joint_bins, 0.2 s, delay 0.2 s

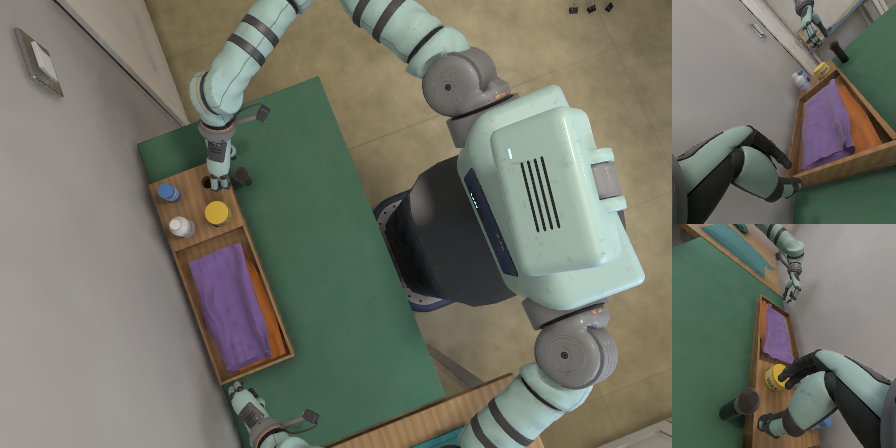R joints 58 83 -51 103 121 -59 -12, 510 -291 121, 1 0 -100, 58 82 1, 45, tips 13 10 105, 18 68 106, 3 68 105. L joints 61 43 -42 70 111 -59 -27, 637 131 73, 14 -24 -96, -47 84 -27, 7, tips 12 -26 105, 13 -53 105, 5 -37 63. Torso joints 224. Base. Camera 386 -3 1165, -4 -10 -99, -93 36 0

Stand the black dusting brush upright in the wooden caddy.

128 129 128 129 128 129 128 143 128 128 128 128 128 128 128 128 128 128 128 128 128 128 128 128 22 128 128 128 128 128 128 128 128 128 128 128 128 128
